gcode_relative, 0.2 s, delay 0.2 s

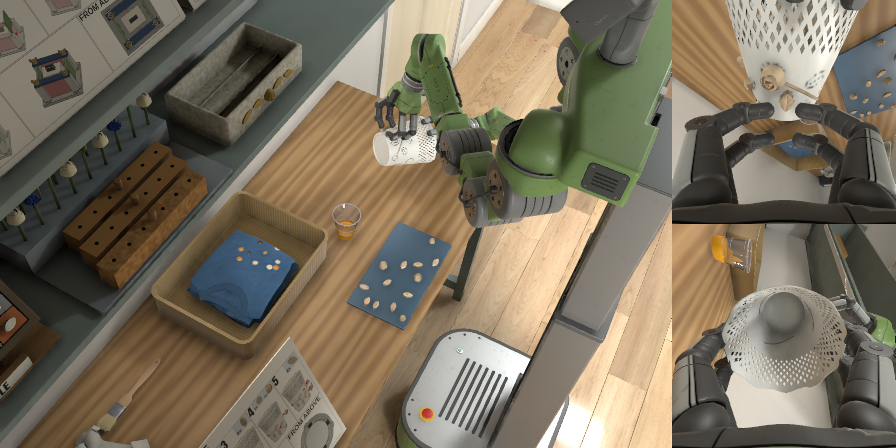R 437 -247 161, 57 81 14, -28 3 96, 112, tips 18 -64 147, 18 64 147, -18 64 147, -18 -62 147. L 496 -164 232, 19 27 -94, -84 55 -1, 20, tips 19 18 131, 18 -18 131, -18 -18 130, -18 18 130. Base. Camera -22 1138 1606, 28 -55 -78, -87 -49 3

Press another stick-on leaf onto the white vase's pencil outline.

T1 G91 G1 X0.0 Y0.0 Z0.0 A0.0 B0.0 C0.0 S97.0
T2 G91 G1 X-2.2 Y1.8 Z-2.4 A0.0 B0.0 C0.0 S20.0
